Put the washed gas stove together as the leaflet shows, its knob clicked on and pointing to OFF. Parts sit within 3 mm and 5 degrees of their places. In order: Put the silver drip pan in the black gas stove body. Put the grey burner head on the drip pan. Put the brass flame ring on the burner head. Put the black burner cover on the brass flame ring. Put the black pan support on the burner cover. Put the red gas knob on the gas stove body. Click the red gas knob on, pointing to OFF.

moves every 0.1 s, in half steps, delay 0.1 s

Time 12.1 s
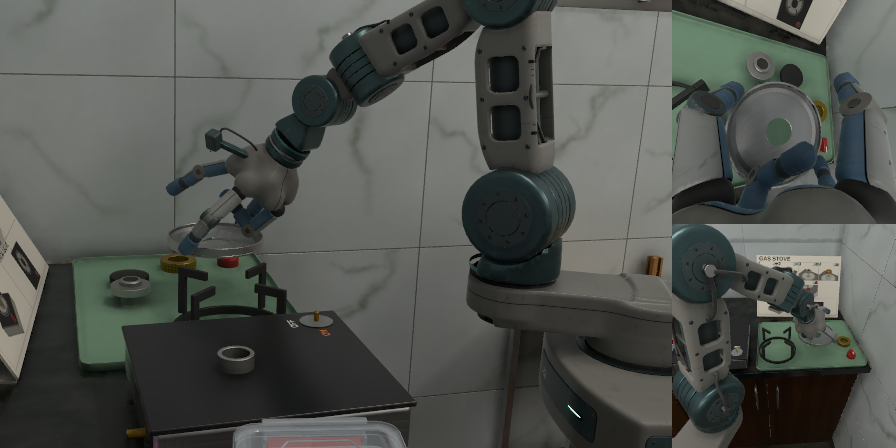C515 R462582559443579524539500592136t500421659i593500658m500576659r523500599e555495512

R515442413
R515452405498496499500
R516460401498496499500
R517466400500496500500
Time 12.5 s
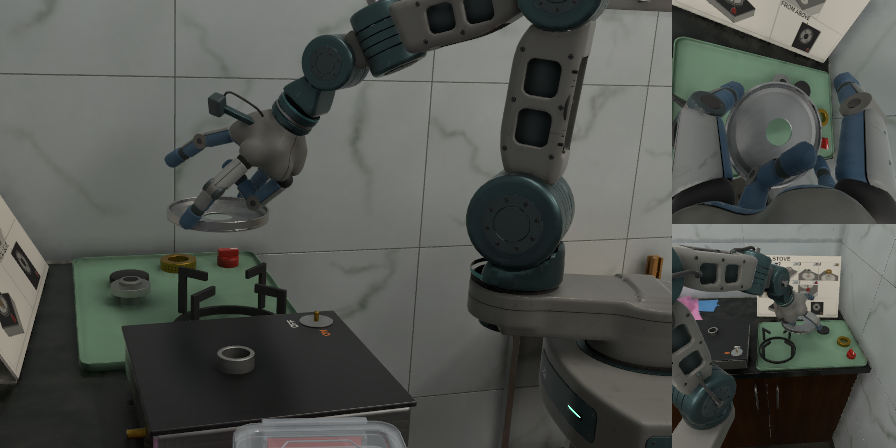C515 R465570541443579522537500593136t500421659i593500658m500576659r523500599e567495501

R518474395500496500500
R520480394
R518486395500496497500
R517490394
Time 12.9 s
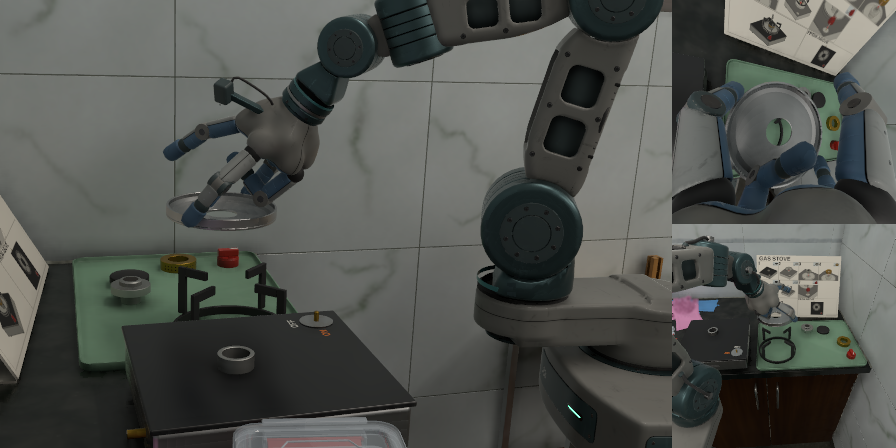C515 R469564518442579521535500594136t500421659i593500658m500576659r523500599e576497493

R517494394500496500500
R518500392500496500500
R518508395500496500500
R518514395500496500500
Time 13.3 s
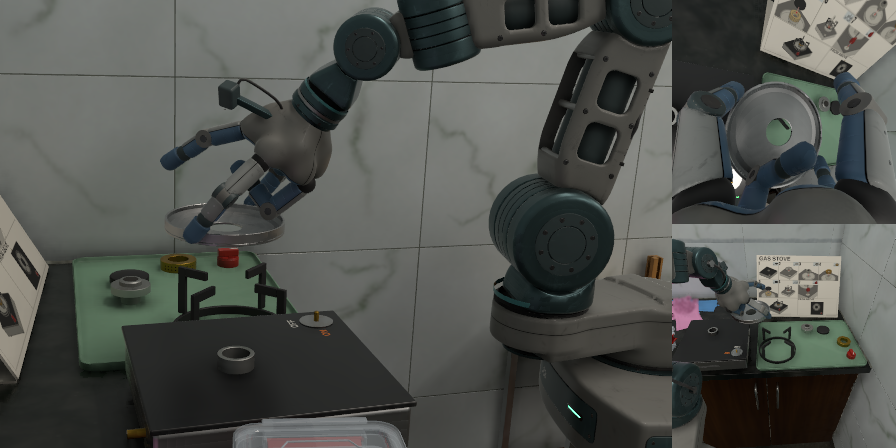C515 R473564496442579519532500595136t500421659i593500658m500576659r523500599e580497488

R519522398500496500500
R518530402500496500500
R515544413500496500500
R512554426500496500500
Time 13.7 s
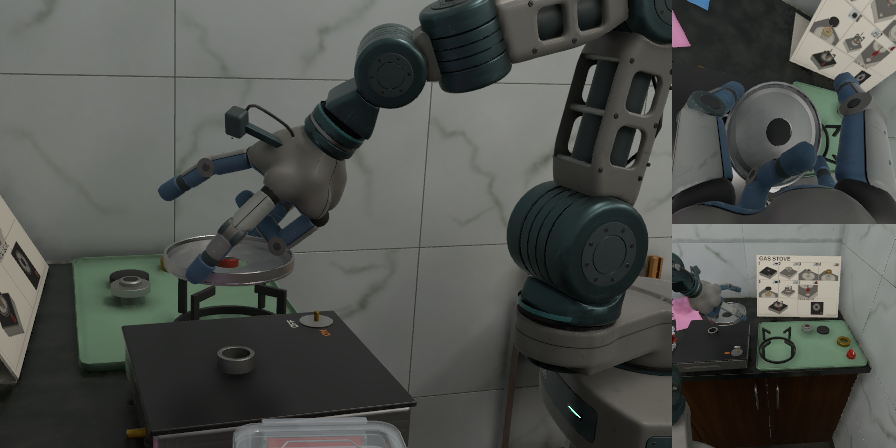C515 R476569474441579518529500596136t500421659i593500658m500576659r523500599e577495482

R511556447
R507552465498498499500
R504540482
R502528494500498500500
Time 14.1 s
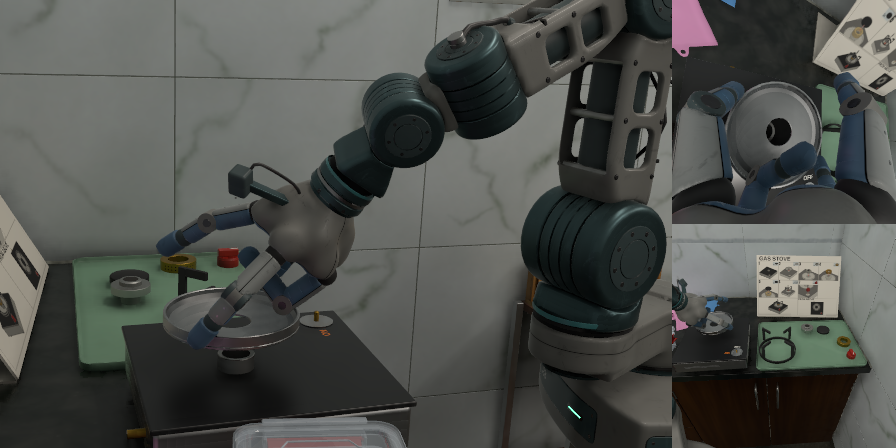C515 R478581464442579517528500596136t500421659i593500658m500576659r523500599e572495476

R501516498
R500508500
hold
hold
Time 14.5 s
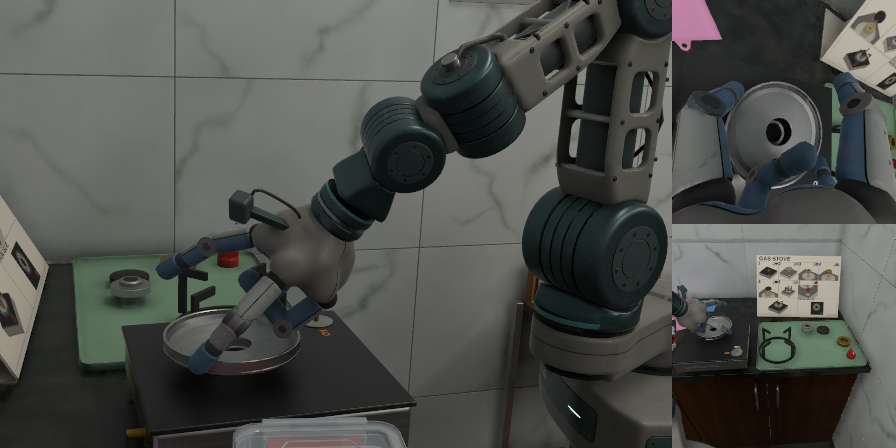C515 R478584463441579517527500596136t500421659i593500658m500576659r523500599e571495476

hold
R503500500
R504500498
R505500494
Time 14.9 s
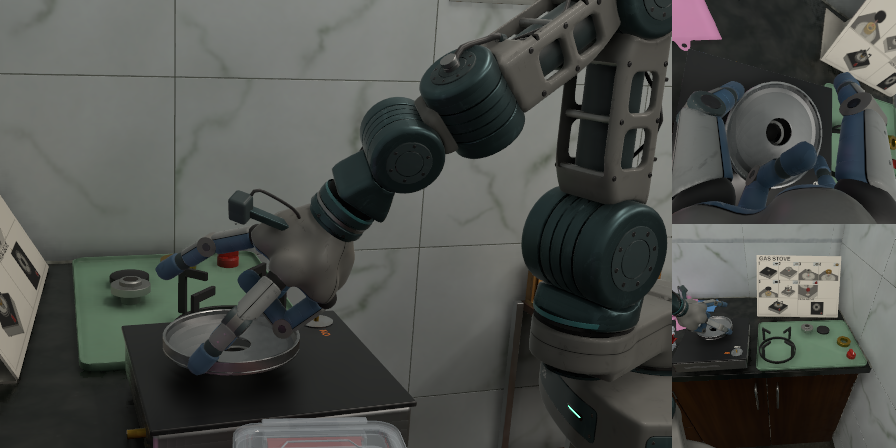C515 R478584463441579517527500596136t500421659i593500658m500576659r523500599e571495476

R506502492
R505504494
R502506497
R501510498
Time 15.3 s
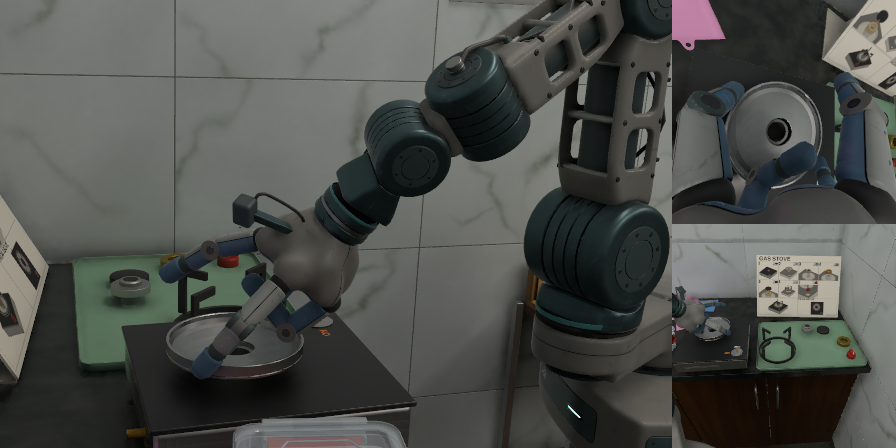C515 R479585462441579517527500596136t500421659i593500658m500576659r523500599e571495475

R501512498
R500514500
R500514500
R500512503
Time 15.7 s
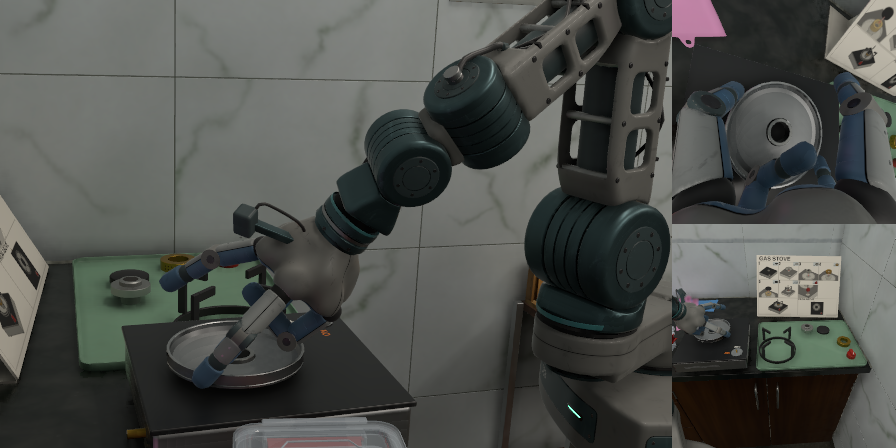C515 R479588462441579517527500596136t500421659i593500658m500576659r523500599e569495474

R500508500
R500504500
hold
hold
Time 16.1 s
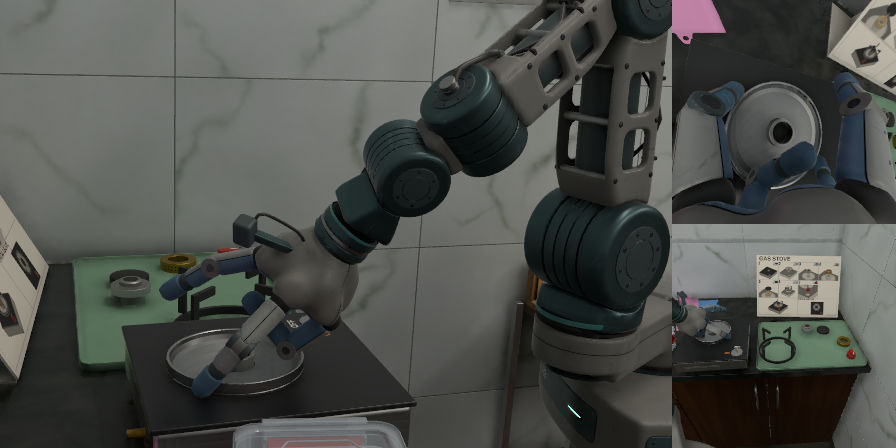C515 R479589462441579517527500596136t500420659i593500658m500576659r523500599e569495473

Rt500497501m500502501
Rt500496501m500498502
Rt500498502m500495503
Rt500493500m500499502
Rt500490498m500502501
Rt500488497m500506500
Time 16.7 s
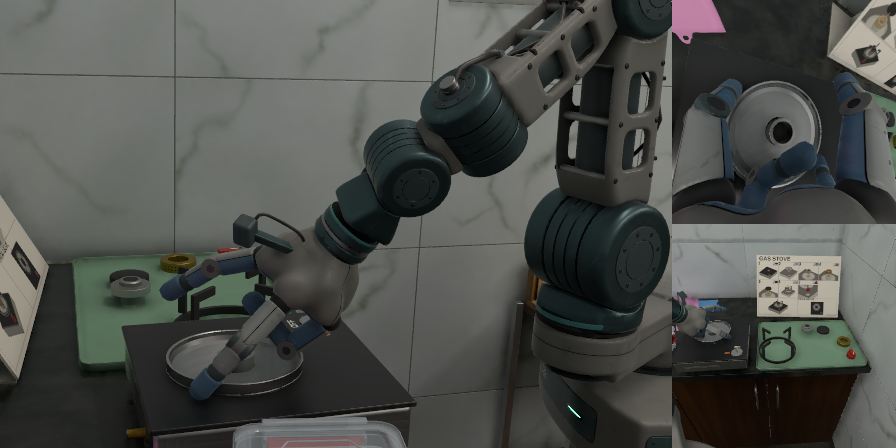C515 R479589462441579517527500596143t500414660i593500658m500575661r523500599e569495473

Rt500493497m500508498
Rt500495498m500511498
Rt500497498m500511497
Rt500497498m500510497
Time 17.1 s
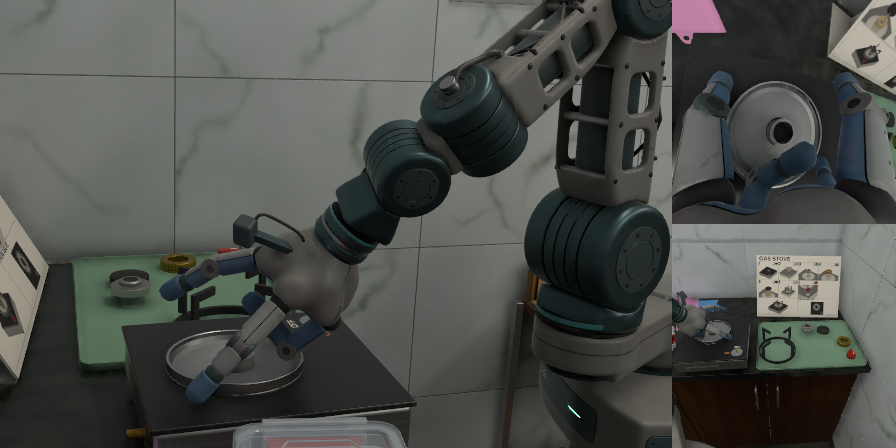C515 R479589462441579517527500596161t500404657i593500658m500585660r523500599e569495473

Rm500510497
Rm500508497
hold
R500492500
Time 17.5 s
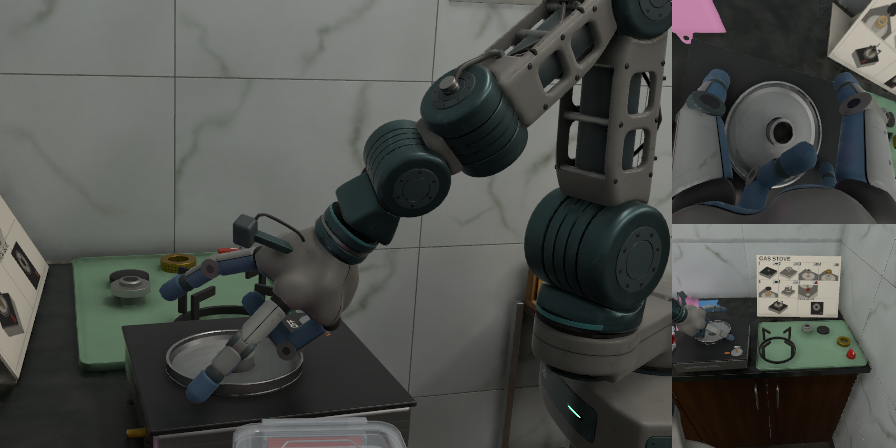C515 R479589462441579517527500596161t500402655i593500658m500596657r523500599e569495473

R500482500
R500464503
R498450506
R493442522501500506500
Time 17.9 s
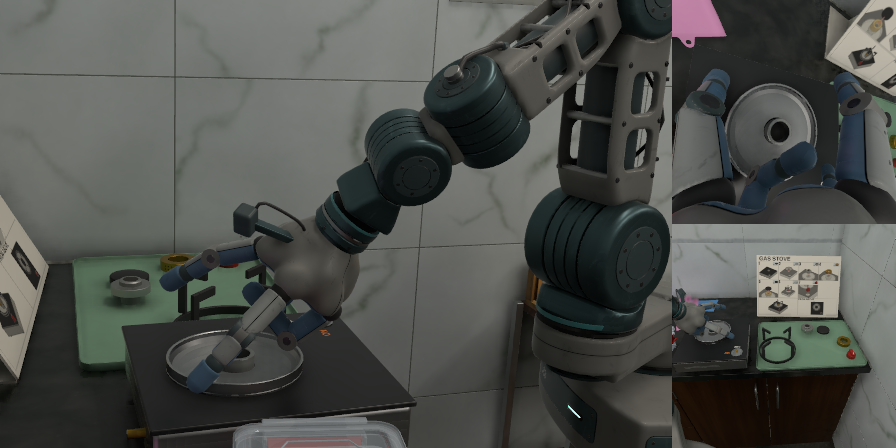C515 R479584462441579517527500596161t500402655i593500658m500597656r523500599e573495476

R487442536503500510500e530502533
R489452537504500511500e523504528
R491468531503502510500
R495484516
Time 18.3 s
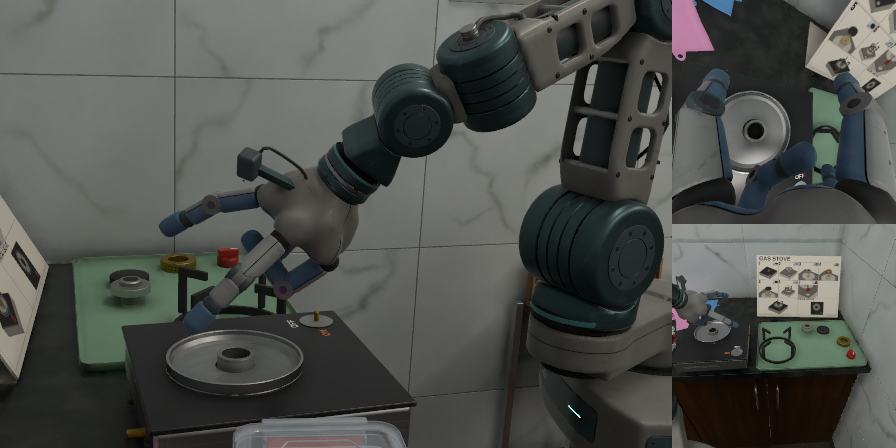C515 R477573469436575518527500596161t500402655i593500658m500597656r523500599e578495482

hold
R499498502502500501500
R500500500
hold
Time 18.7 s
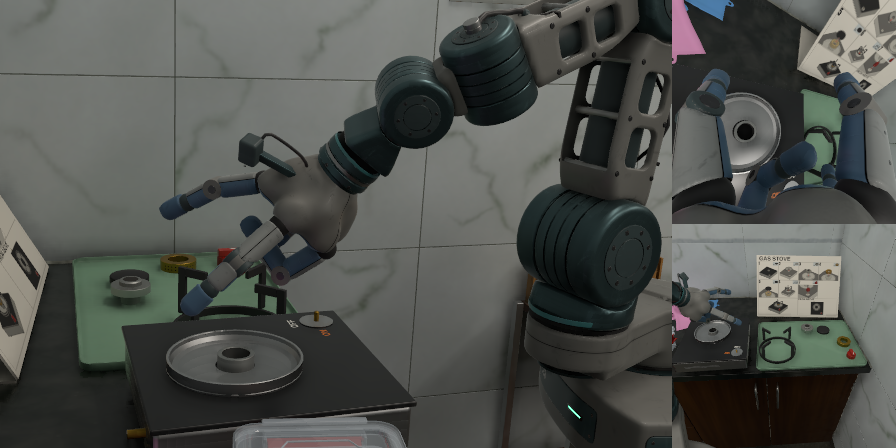C515 R477571470435574519528500596161t500402655i593500658m500597656r523500599e579495482

Rt500510503i494500500m500490502r489500524
R499494502t500517503i488500500m500484502r442500556
R499486502499500502500t500516502r417500556
R494476511498502506500t500512500i489500500m500488500r426500537
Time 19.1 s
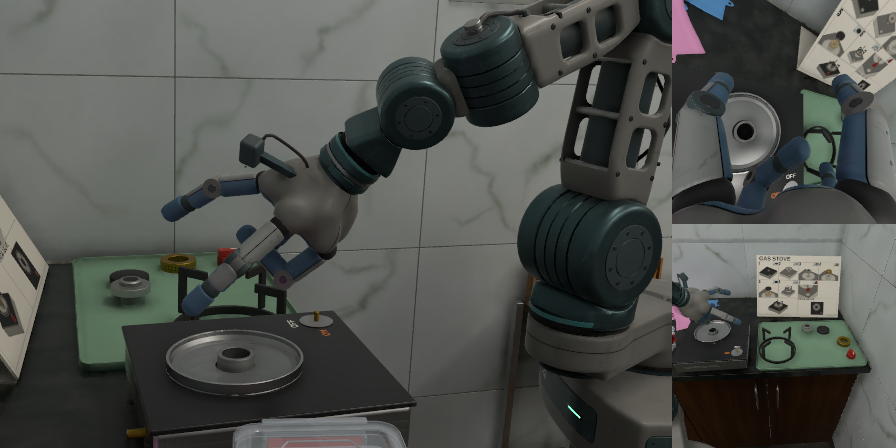C515 R476571470435573519528500596153t500414658i586500658m500586658r501500635e579495482

R488468521497506510500t500510500i489500500m500489500
R478466538495510516500t500511500i489500500m500489500
R468468554493514522500t500511500i489500500m500489500
R459480569490516523500t500510500i490500500m500489500
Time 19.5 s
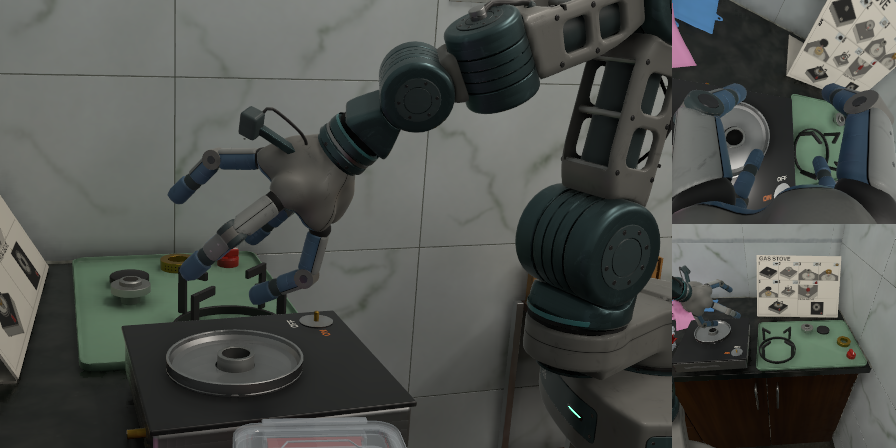C515 R473564476429568520532506594127t500428658i573500658m500573658r441500658e581496484

R450490580487518523500t500510500i489500500m500489500
R446498589487518520500t500502500i497500500m500497500r504500500
R444504591486516515500t500510499i484500499m500485499r517500498
R443508593483516509500t500501500i498500500m500498500r502500500
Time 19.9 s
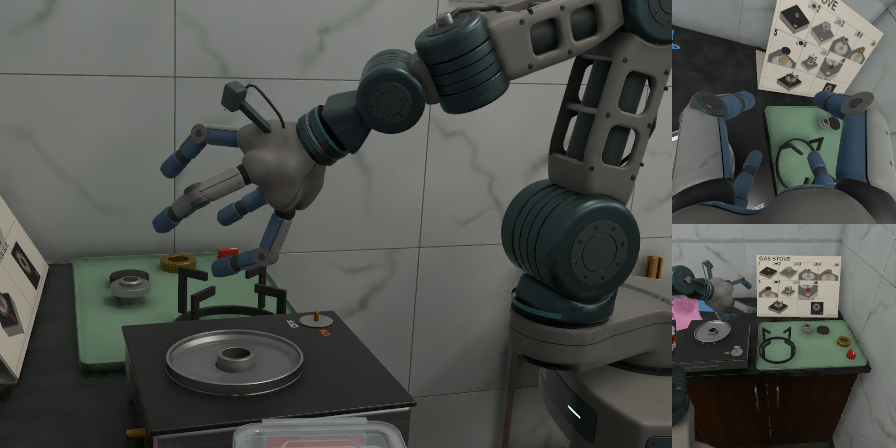C515 R462562494423558524543520588108t500437658i564500658m500563658r442500658e576496487

R442510594481516508500t500512499i483500498m500482498r514500498
R445514594481514508500t500499500i503500500m500503500r490500500
R446518592482514506500
R443520593481514505500t500495500
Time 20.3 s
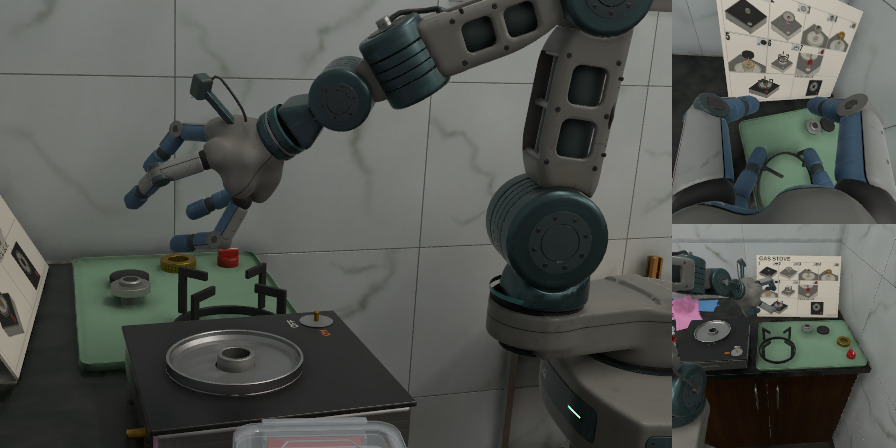C515 R450564514422557526551533579091t500444657i554500657m500554657r448500657e563495493

R442522591480514502500
R444524591480516497500
R447528588478516493500
R446534582477516487500
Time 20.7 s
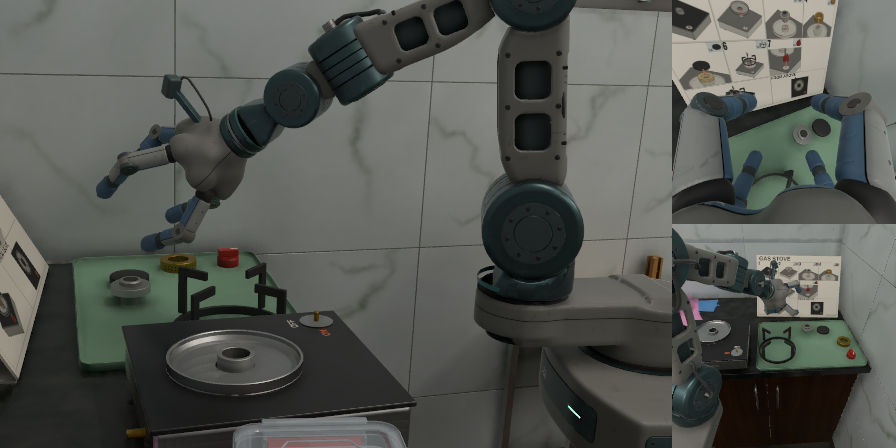C515 R438569533426562526560544567101t500440657i560500658m500560658r440500657e547496503

R449538579477516484500
R456544567478514483500
R465548554482512484500
R476546537487508487500
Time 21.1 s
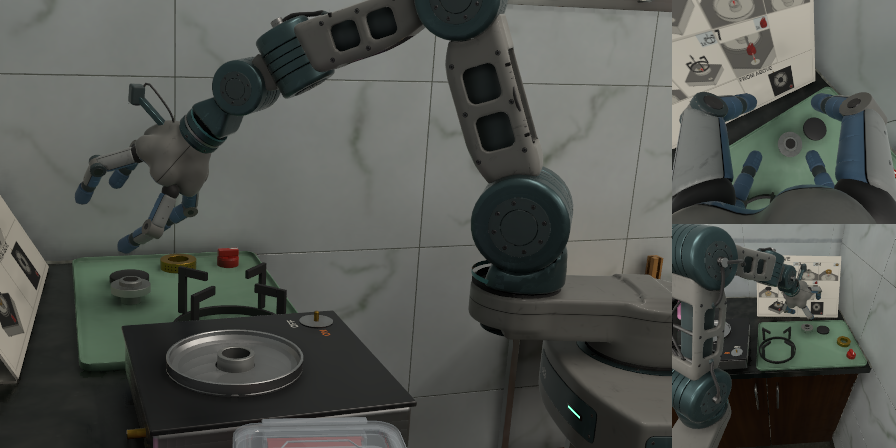C515 R428578549437574523572546552101t500440657i560500658m500560658r440500657e530501514

R486540522493504492500
R494526511498502496500
R499514502
hold
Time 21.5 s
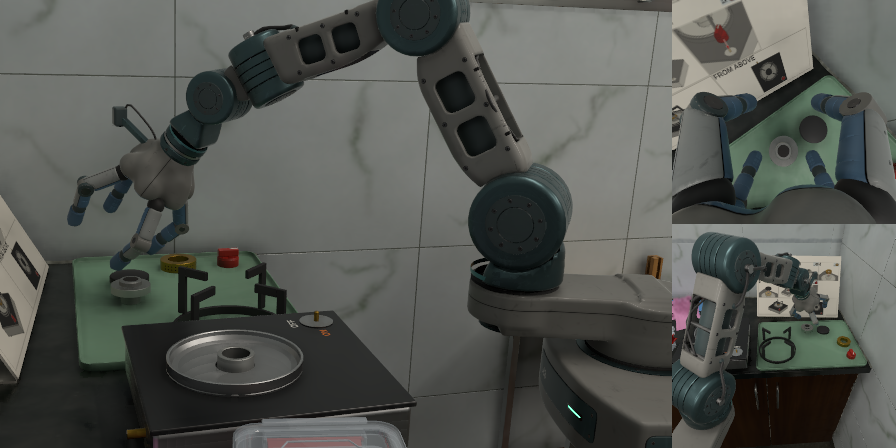C515 R426586553442579522577544547101t500440657i560500658m500560658r440500657e525504517

hold
R500500500
hold
R500502500
R500510500
R500520500
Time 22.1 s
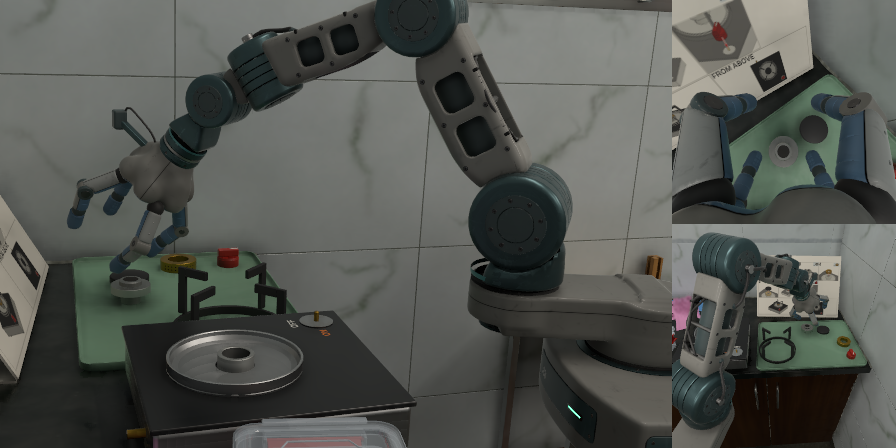C515 R426586553442578522577544547101t500440657i560500658m500560658r440500657e525505517

R500536500
R500546500
R500546500
R499536502
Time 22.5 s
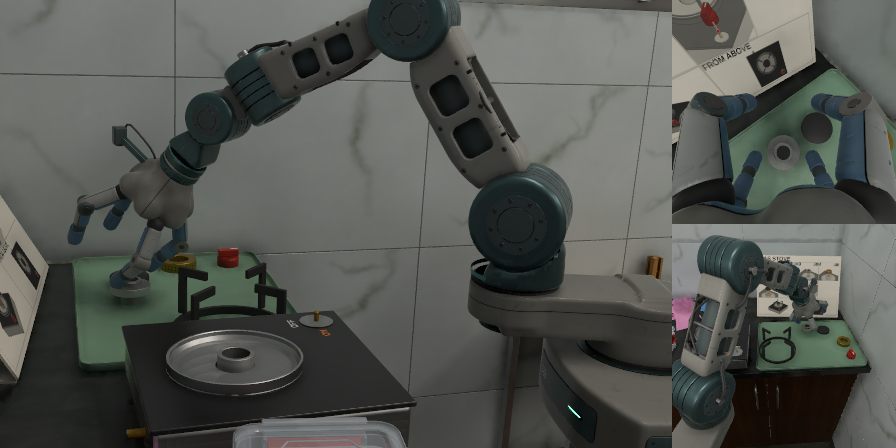C515 R426595553442579522577544547101t500440657i560500658m500560658r440500657e522507518

R500522500
R502512501
hold
hold
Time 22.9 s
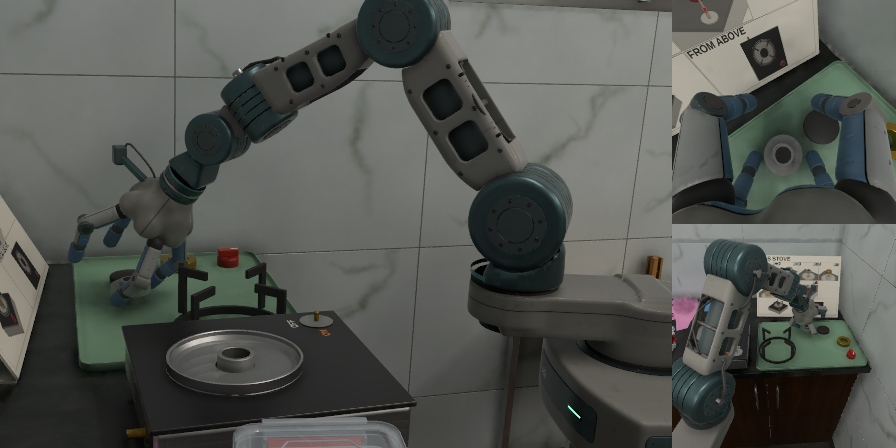C515 R426599553442578522577544547101t500440657i560500658m500560658r440500657e521508519

hold
Rt500506500i494500500m500494500r506500500
Rt500512500i488500500m500488500r512500500
Rt500512500i488500500r512500500
Rt500501500i498500500m500498500r502500500
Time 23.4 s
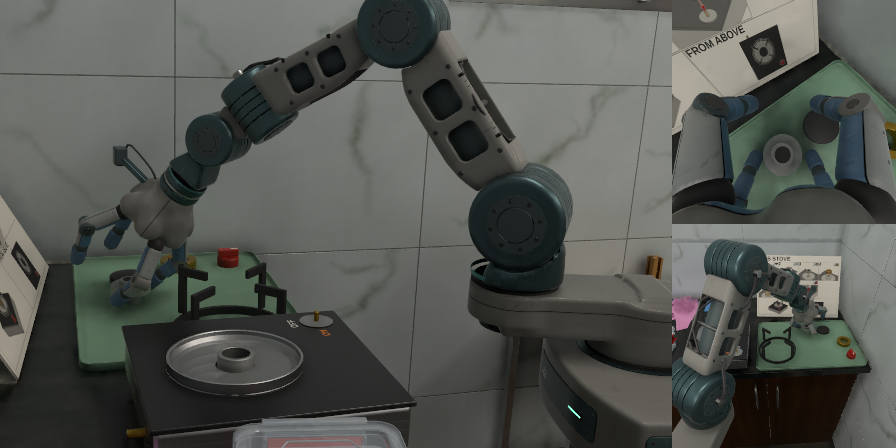C515 R426599553442578522577544547086t500448657i553500658m500553658r446500657e521508519

Rt500504499i492500498m500492498r508500499
Rt500511497i480500495m500479495r521500495
Rt500522494i467500489m500466489r535500489
Rt500519494i470500489m500466488r535500488
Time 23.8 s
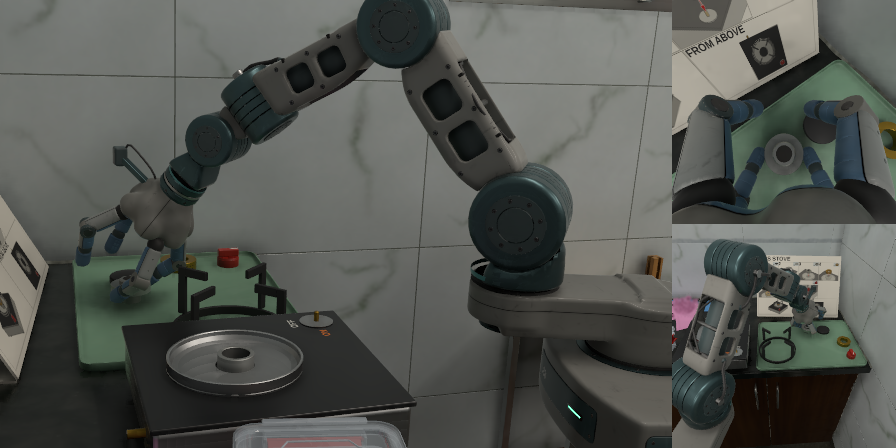C515 R426599553442578522577544547072t500457656i539500655m500548657r451500657e521508519

Rt500494503i512500504m500497501r503500501
Rt500486505r503500501
Rr504500501
Rm500495500r506500500
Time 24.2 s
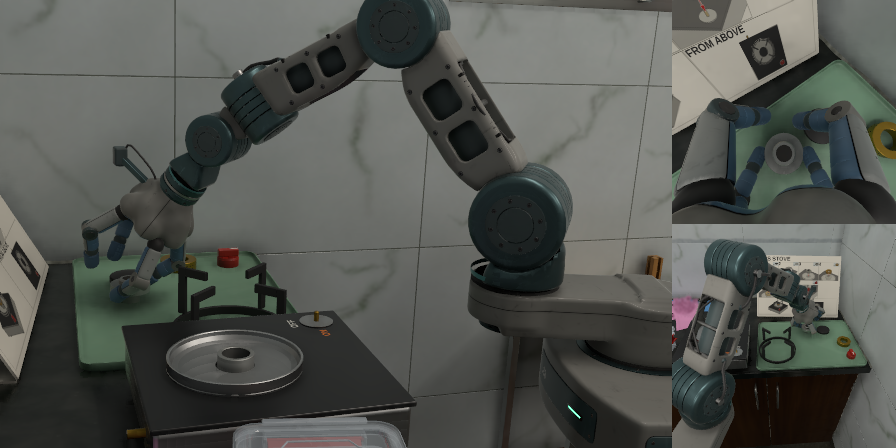C515 R426599553442578522576544547073t500457657i539500656m500549658r450500658e521508519

Rm500494499r507500499
Ri501500500m500493499r508500499
R500498500m500492499
R500492497m500491499r509500499
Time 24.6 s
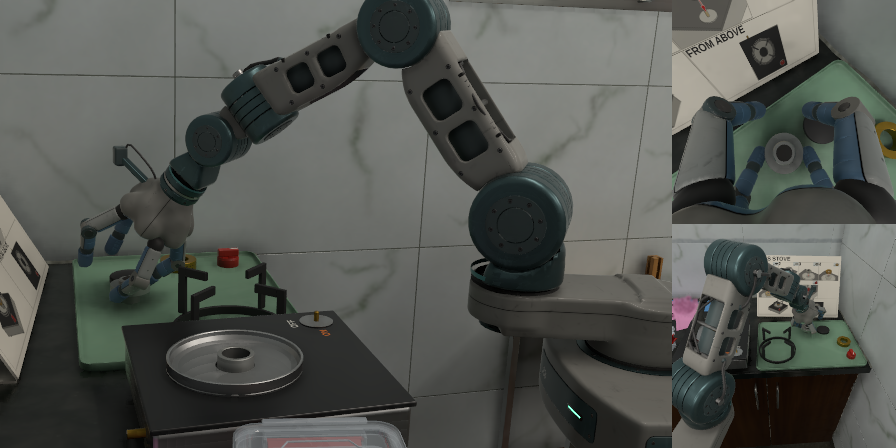C515 R426599553442578522577544547076t500455657i545500658m500549658r451500658e521508519

R502476494500498500500r510500499
R508460486500496500500m500490498r510500498
R517444472498492499500m500489498r511500498
R523434454498488499500
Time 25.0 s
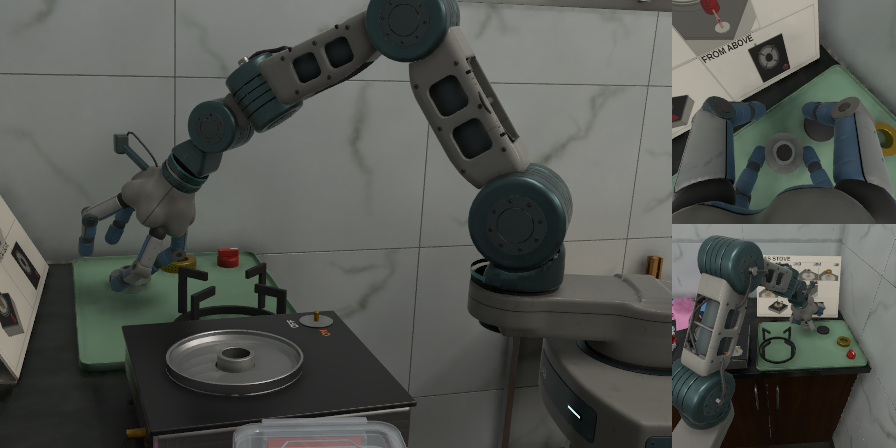C515 R428591550441579520575544550075t500455657i545500658m500549658r451500658e525505517

R531432438498484499500m500488497r512500497
R539436424498480499500m500487497
R545446416501480498500r513500497
R547456410500480497500m500486497
